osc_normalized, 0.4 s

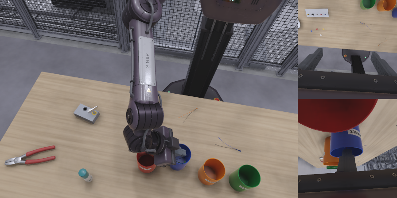R 629 -119 98, -15 66 -73, -97 -22 0, 0. L 498 200 409, 0 0 -100, 0 -100 0, 110. Camera 865 -199 782, -52 -8 -85, -18 98 2

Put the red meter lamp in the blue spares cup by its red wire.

[0.002, 0.000, -0.001, 0.000, 0.000, 0.000, 0.75, 0.000, 0.000, 0.000, 0.000, 0.000, 0.000, -1.00]
